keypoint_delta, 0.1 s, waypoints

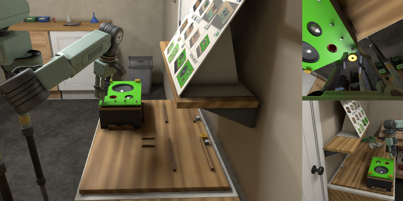R -193 412 918, -21 97 12, -47 0 -88, 25. Base. Camera 590, 0 44 90, 100 0 0

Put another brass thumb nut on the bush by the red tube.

R507505497489500478512500521 B500500500
